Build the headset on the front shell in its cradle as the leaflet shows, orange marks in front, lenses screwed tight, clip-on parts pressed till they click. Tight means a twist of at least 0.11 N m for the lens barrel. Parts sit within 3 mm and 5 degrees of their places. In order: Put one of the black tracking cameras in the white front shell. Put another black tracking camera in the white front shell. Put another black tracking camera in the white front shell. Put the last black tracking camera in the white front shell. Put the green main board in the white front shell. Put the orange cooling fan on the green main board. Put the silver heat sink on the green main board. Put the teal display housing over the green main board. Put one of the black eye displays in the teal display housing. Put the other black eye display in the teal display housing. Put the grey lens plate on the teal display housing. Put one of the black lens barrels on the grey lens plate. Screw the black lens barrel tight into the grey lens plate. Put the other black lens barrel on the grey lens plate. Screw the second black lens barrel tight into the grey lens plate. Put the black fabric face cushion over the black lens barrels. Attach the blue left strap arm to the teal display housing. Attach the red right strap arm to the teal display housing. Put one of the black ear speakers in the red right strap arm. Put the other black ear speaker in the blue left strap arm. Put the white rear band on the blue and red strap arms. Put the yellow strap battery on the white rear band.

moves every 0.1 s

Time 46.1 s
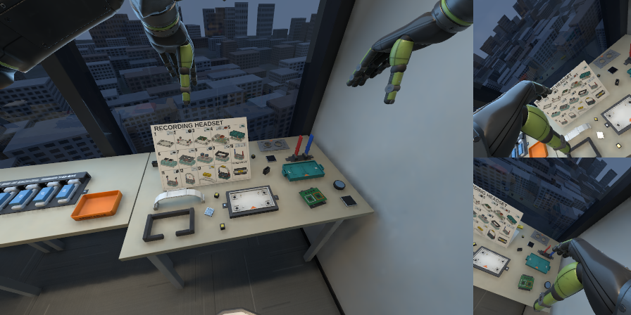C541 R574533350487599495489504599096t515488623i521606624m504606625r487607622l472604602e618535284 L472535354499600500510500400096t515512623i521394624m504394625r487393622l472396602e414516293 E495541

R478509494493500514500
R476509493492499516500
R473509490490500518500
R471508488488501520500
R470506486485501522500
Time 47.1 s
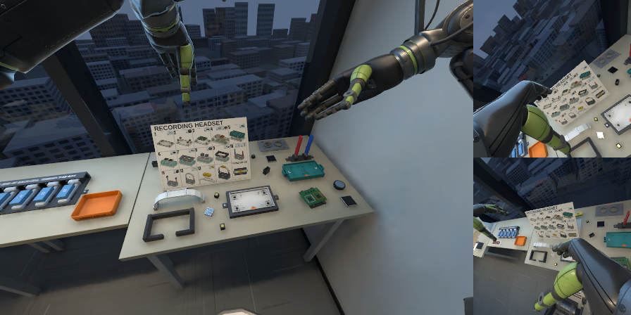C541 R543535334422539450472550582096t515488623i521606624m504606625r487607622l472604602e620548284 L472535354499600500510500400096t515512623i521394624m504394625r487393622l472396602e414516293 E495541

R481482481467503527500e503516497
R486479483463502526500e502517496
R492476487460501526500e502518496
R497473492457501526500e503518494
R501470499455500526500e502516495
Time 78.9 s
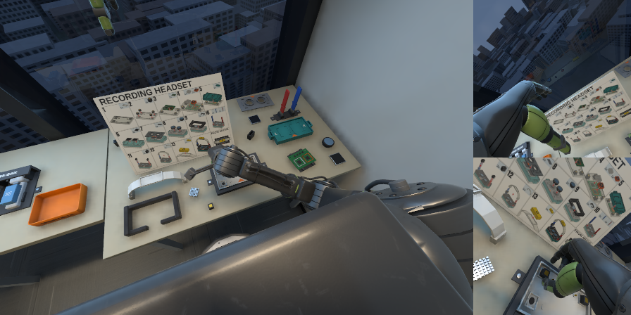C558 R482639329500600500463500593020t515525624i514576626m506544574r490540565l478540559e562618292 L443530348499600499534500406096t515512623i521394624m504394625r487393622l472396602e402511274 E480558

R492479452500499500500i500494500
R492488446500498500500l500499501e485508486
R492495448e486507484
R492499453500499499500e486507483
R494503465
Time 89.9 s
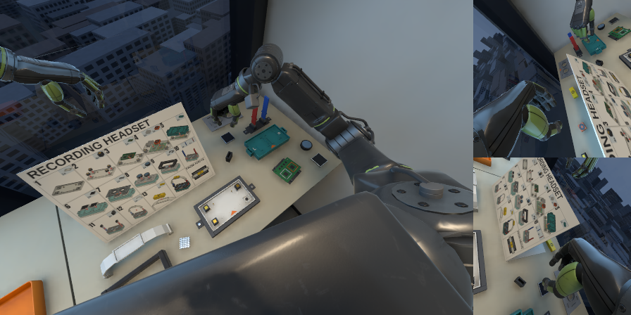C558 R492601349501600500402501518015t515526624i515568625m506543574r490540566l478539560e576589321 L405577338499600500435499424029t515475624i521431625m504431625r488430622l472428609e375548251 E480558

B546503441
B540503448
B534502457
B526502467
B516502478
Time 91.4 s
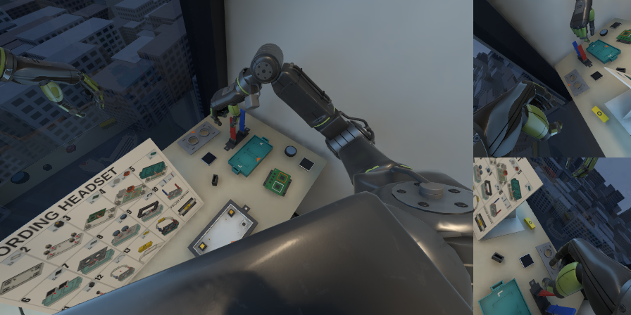C558 R492601349501600500402501518015t515526624i515568625m506543574r490540566l478539560e575589321 L405576338499600500435499424029t515475624i521431625m504431625r488430622l472428609e374548251 E480558

hold
Lt500504501i499495501m500503498r500501500
Lt500514502i498484502m500515488r500510495l501505499
Lt500526501i496473501m501522472r501524479l504519491
Lt500530498i495471497m502521457r502528459l507533471
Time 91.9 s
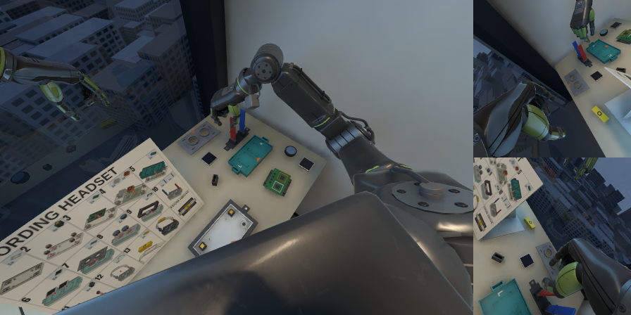C558 R492601349501600500402501518015t515526624i515568625m506543574r490540566l478539560e575589321 L405576338499600500435499424050t515495626i518408627m505451604r488449607l475443603e374548251 E480558

Lt501523497i497481496r503517455l505525460
Li498492497m501503482r501505472l502511464
Lm500501494r500500489l500501482
Lm500499496l500500495
Lt500501500m500499497r500500498l500500498
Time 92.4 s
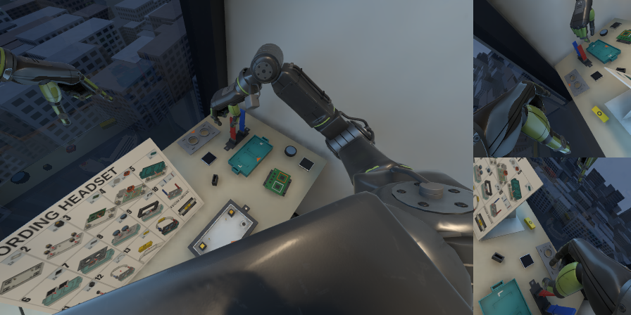C558 R492601349501600500402501518015t515526624i515568625m506543574r490540566l478539560e575589321 L405576338499600500435499424069t515512623i515399625m506457575r490460570l479462563e374548251 E480558

L499502497t500488501i500507500r500499496l500499497
L495511490t500484501i500511500
L488521480i500511500r500500498
L481532470500499500500t500489500i500511500
L476541464t500487500i500512500
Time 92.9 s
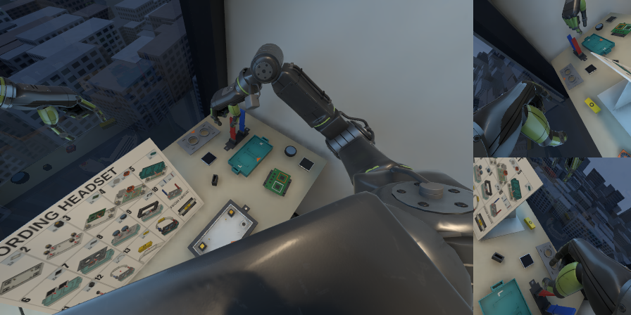C558 R492601349501600500402501518015t515526624i515568625m506543574r490540566l478539560e575589321 L399585330498600500436499423046t515495624i515412625m506457574r490460566l478461560e371552241 E480558

L475544462t500487500i500512500
L476544462t500489500i500512500
L476544462500499500500t500491500i500510500
L476544462t500492500i500506500
L476544463t500496499i501508498
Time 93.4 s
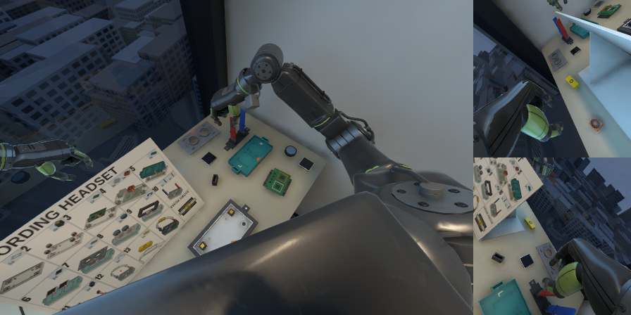C558 R492601349501600500402501518015t515526624i515568625m506543574r490540566l478539560e575589321 L384613308499600500436499423019t515477624i515430626m506457574r490460566l478461560e369557219 E480558

L476544463t500501500i500502500
L475544462500499500500t500493498i500508498m500500499r500500499
L476543463t500501501i499498501m500499500r500499500
L479539466t501493499i501506499m500500499r500500499l500500499
L482533471499500501500t500502501i500496501m500500501r500500501l501500500
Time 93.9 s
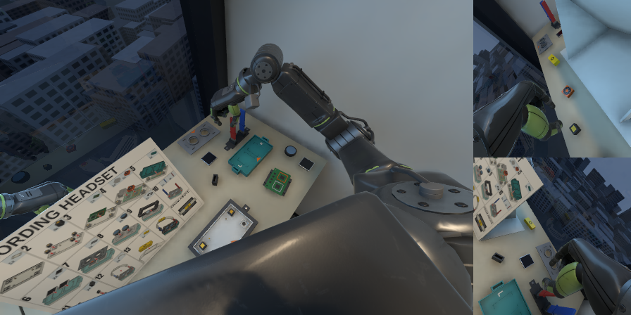C558 R492601349501600500402501518015t515526624i515568625m506543574r490540566l478539560e576589321 L372634290499600500437500422014t515475624i515434625m506456574r490460566l478461559e370557207 E480558

L486525478
L491516486
L497507492
L500502497500499500500
hold
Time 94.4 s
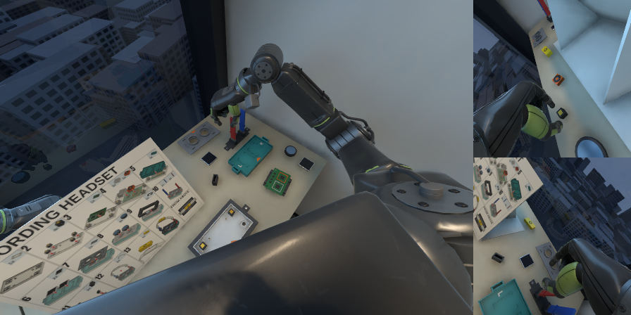C558 R492601349501600500402501518015t515526624i515568625m506543574r490540566l478539560e576589321 L368643283499600499438499422017t515476624i516431625m506457575r490460567l479461560e370557205 E480558

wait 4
L502498500
hold
L501498500
hold
hold
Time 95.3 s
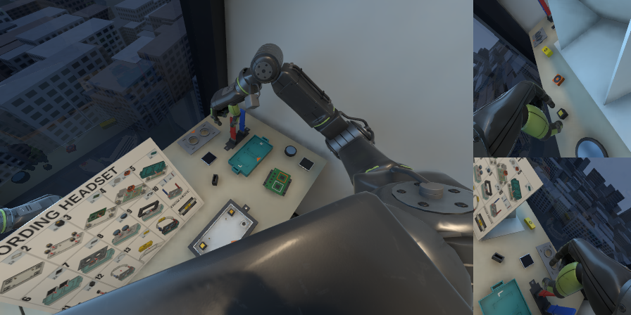C558 R492601349501600500402501518015t515526624i515568625m506543574r490540566l478539560e575589321 L368643283499600499438498422017t515476624i516431625m506457575r490460567l479461560e370557205 E480558

L503502500501501499500
L504506500503501498500
L504510500503501498500e499503506
L502513500503502498500
L501510500
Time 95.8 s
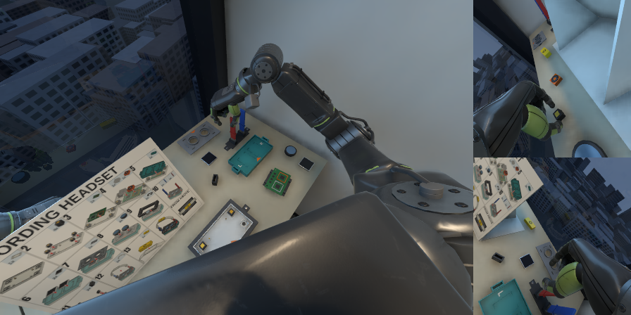C558 R492601349501600500402501518015t515526624i515568625m506543574r490540566l478539560e575589321 L369648284503600503436504423017t515476624i516431625m506457575r490460567l479461560e370559207 E480558

L502506499t500494500i500505500
L502502500
Lt500494500i500505500
L501499499t500495500i500505500
Lt500496500i500505500
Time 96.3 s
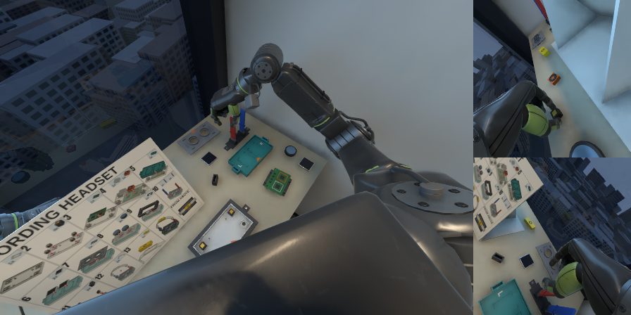C558 R492601349501600500402501518015t515526624i515568625m506543574r490540566l478539560e575589321 L369649284502600504436504423007t515469625i516437626m506457575r490460567l479461560e370560208 E480558

L501499499t500498500i500501500
Lt500496498i500505498m500500499r500500499l500500499
Lt501493497i501508497m500500497r500500497l500500497
hold
Lt501492498m500500497r500500497l500500497
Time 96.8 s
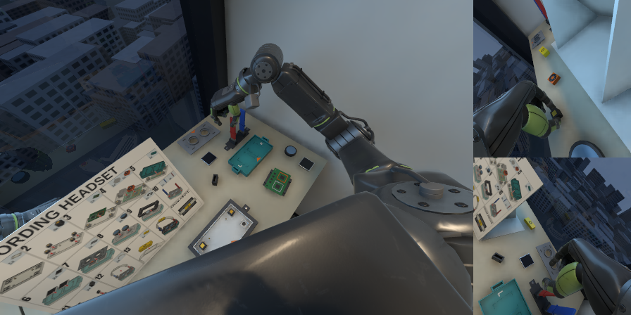C558 R492601349501600500402501518015t515526624i515568625m506543574r490540566l478539560e576589321 L369650284502600503436504423005t515468624i516439625m506456572r490460564l479460557e370560208 E480558

Li501506499m500500497r500500497
Lm500500497r500500497l500500498
Lm500500497r500500497l501499498
Le499496503
Li501507498m500500497r500499498l500499498e498493506
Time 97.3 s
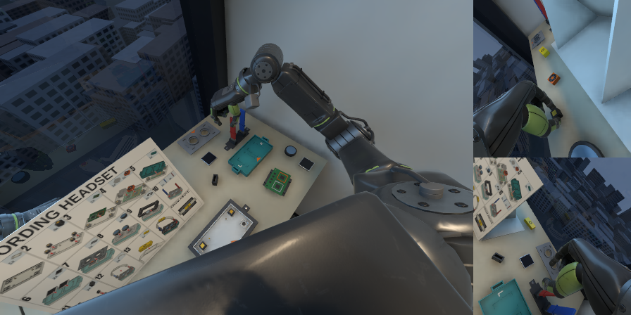C558 R492601349501600500402501518015t515526624i515568625m506543574r490540566l478539560e575589321 L369650284503600503436504423005t515468624i516438626m506456568r490460560l479460554e370560208 E480558

hold
Le498495506
Lm500499498r500499499
Le498494506
L501499499
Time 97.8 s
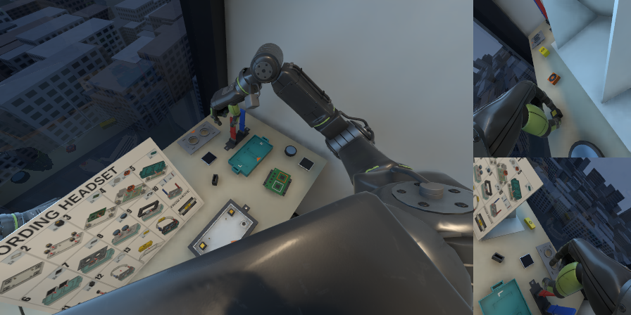C558 R492601349501600500402501518015t515526624i515568625m506543574r490540566l478539560e575589321 L369649284503600504436504423006t515468624i516439626m507455565r490458558l479459553e369556211 E480558

Le498493508
hold
Le498493508
hold
hold
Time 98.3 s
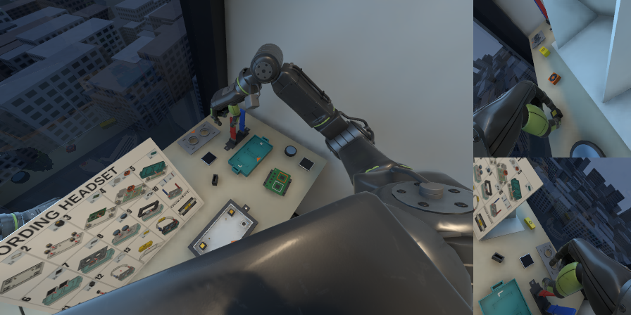C558 R492601349501600500402501518015t515526624i515568625m506543574r490540566l478539560e575589321 L369650284503600504436504423006t515468624i516439626m507455564r490458558l479459553e369553214 E480558

hold
hold
L501485500500502500500
L501469500500504500500
L501453499500507500500
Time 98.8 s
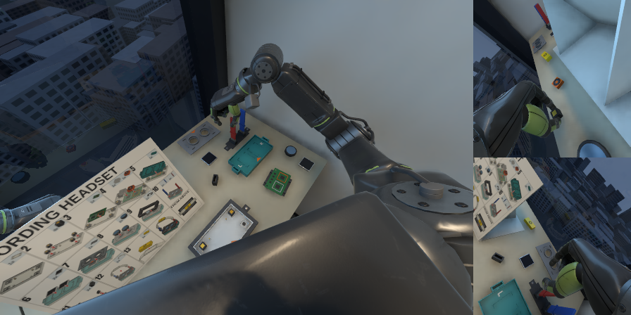C558 R492601349501600500402501518015t515526624i515568625m506543574r490540566l478539560e576589321 L369641284503600503433505426006t515468624i516439626m507455564r490458558l479459553e369551210 E480558

L502442499500511500500
L501436499500513500500
L501435499499513500500
L502435500499513500500
L502436500499514500500
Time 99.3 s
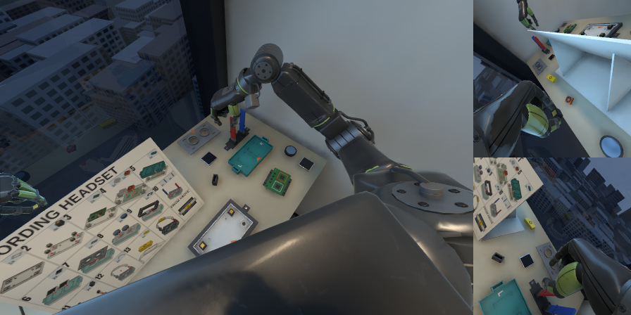C558 R492601349501600500402501518015t515526624i515568625m506543574r490540566l478539560e575589321 L369607284503600503417504444006t515468624i516439626m507455564r490458558l479459553e370548203 E480558

L506436499499514499500
L514438500500514499500
L529446500500514499500
L543457499499513500500
L554473498499513500500
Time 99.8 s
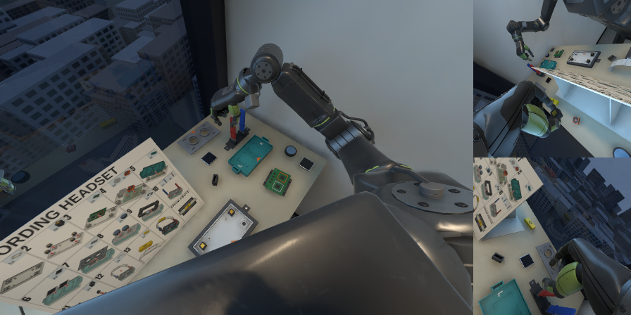C558 R492601349501600500402501518015t515526624i515568625m506543574r490540566l478539560e576589321 L383579284504600501406504467006t515468624i516439626m507455564r490458558l479459553e370544206 E480558

L561487498500513499500
L564495499500513499500
L564498499500513499500e499490515
L565500499500513499500
L565500499500513499500
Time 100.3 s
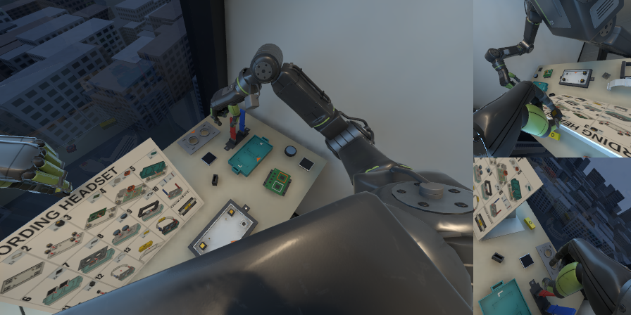C558 R492601349501600500402501518015t515526624i515568625m506543574r490540566l478539560e575589321 L417578283504600500400504491006t515468624i516439626m507455564r490458558l479459553e369540213 E480558

L565500499500514499500
L565499499500513499500e503484541
L565499499500513499500e506481546
L565499499500513499500e511481553
L566500499500513499500e517481558
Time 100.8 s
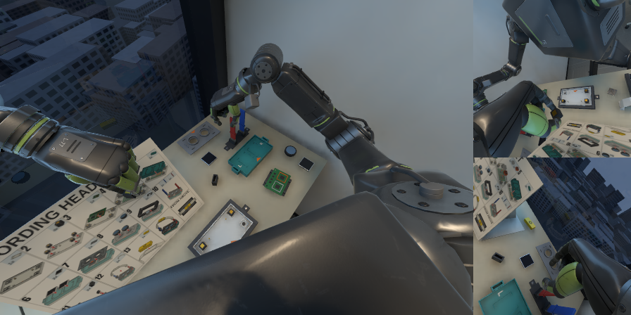C558 R491601349501600500402501518015t515526624i515568625m506543574r490540566l478539560e575589321 L448578282503600498401503514006t515468624i516439626m507455564r490458558l479459553e372531236 E480558

L566500499500513498500e524482561
L565499499500513498500e532484562
L565499499500513499500e539486562
L565501498500513499500e547489560
L565504499500513498500e552493555
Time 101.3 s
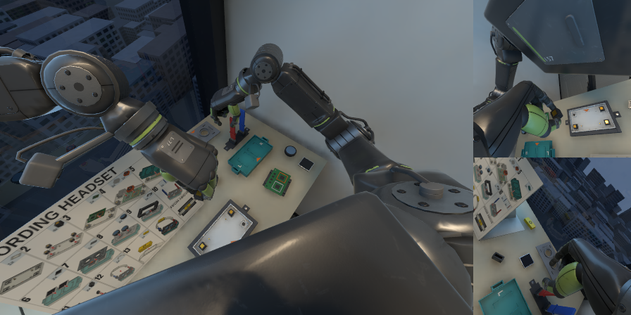C558 R491601349501600500402501518015t515526624i515568625m506543574r490540566l478539560e575589321 L485578281503600497409504541006t515468624i516439626m507455564r490458558l479459553e391522269 E480558

L561515499500513498500t502493499r499499499l500500499e554502550
L554527499500512499500
L540542499501512499500
L525554500501513498500e533537528
L511561500500513498500e523542520
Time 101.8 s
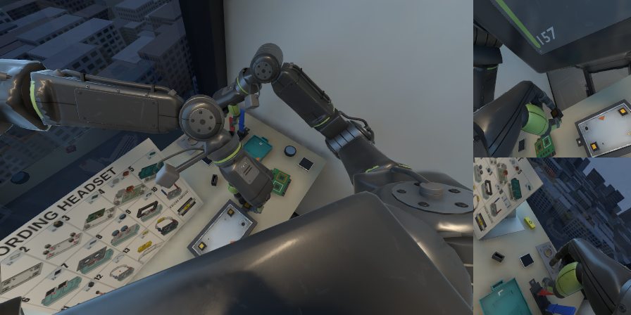C558 R491601349501600500402501518015t515526624i515568625m506543574r490540566l478539560e574589321 L507599281503600496422505562006t516468625i516439626m507455564r490458557l478459552e416530291 E480558

L503562500500513499500e517543514
L500562499501513499500e515546510
L500561499501513499500e517544507
L500557499501512500500e517541504
L500550499501510500500e513546499
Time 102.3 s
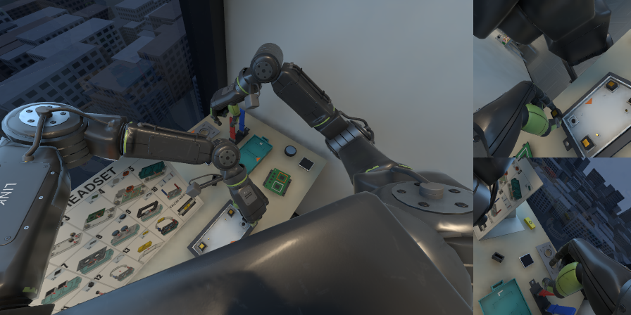C558 R491601349501600500402501518015t515526624i515568625m506543574r490540566l478539560e575589321 L507632281502600495439505579006t516468625i516439626m507455564r490458557l478459552e426554296 E480558

L500537499500507500500e507539496
L499524499e503527495
L499513499501501500500e501518496
L499505499e499511497
Le498505498
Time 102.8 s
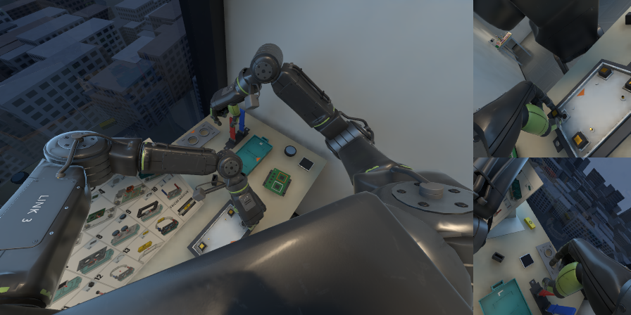C558 R491601349501600500402501518015t515526624i515568625m506543574r490540566l478539560e575589321 L507642281502600495443505582006t516468625i516439626m507455564r490458557l478459552e427569294 E480558

hold
hold
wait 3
L498499498
hold
hold
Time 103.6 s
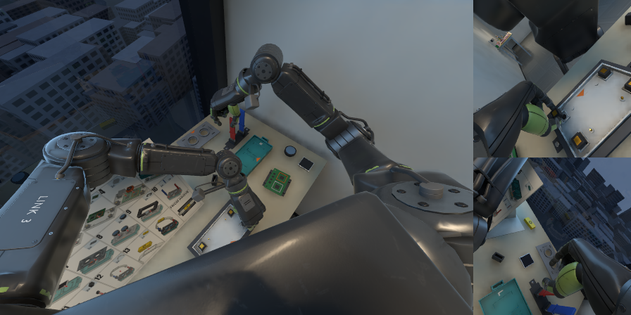C558 R491601349501600500402501518015t515526624i515568625m506543574r490540566l478539560e575589321 L507642281502600495443505582006t516468625i516439626m507455564r490458557l478459552e426569294 E480558

L499500499
hold
hold
L497501499501497499500t500493498
L495503498501494499500
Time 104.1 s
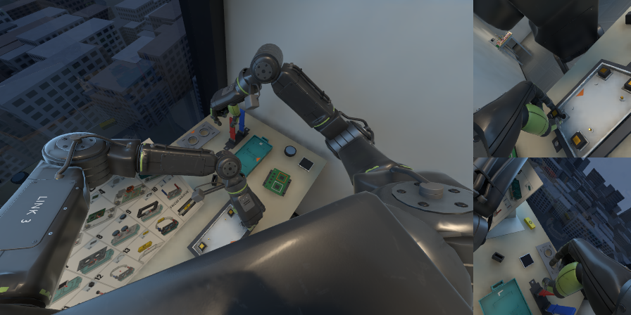C558 R491601349501600500402501518015t515526624i515568625m506543574r490540566l478539560e575589321 L506643281503600496441505581006t516468625i516439626m507455564r490458557l478459552e425569294 E480558

L496504497501495499500
L499504498
L500504499
L500504499
L499504499
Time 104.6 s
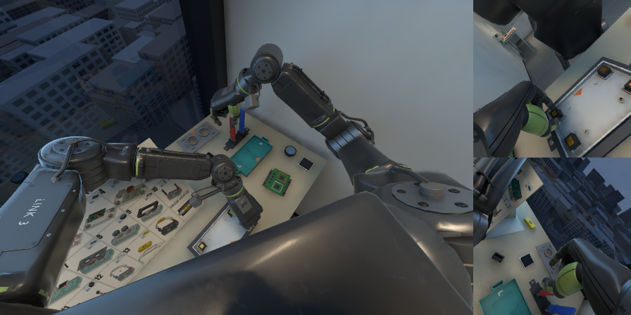C558 R491601349501600500402501518015t515526624i515568625m506543574r490540566l478539560e575589321 L506646281504600496438505578006t515468624i516439626m507455564r490458557l478459552e424571293 E480558

L499504499
hold
hold
hold
Rt500497501i500505501m500500503
Rt500487502i501516502m499502518
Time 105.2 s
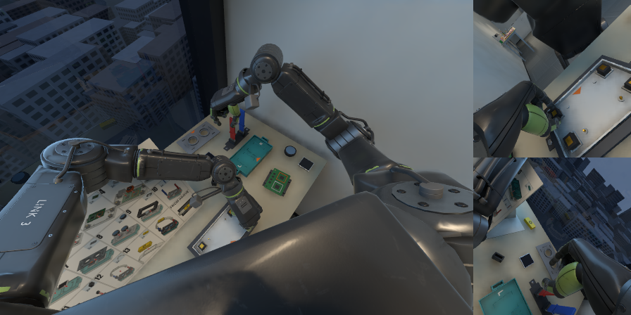C558 R491601349501600500402501518018t515524625i515571626m506543576r490540566l478539560e575589321 L506647281504600496438505578006t515468624i516439626m507455564r490458557l478459552e424572292 E480558

Rt500473501i504527501m498522540
Rt500468498i507530498m498547545
Rt501475497i506521497m500558530
Ri505511498m502538510
Rm502520500
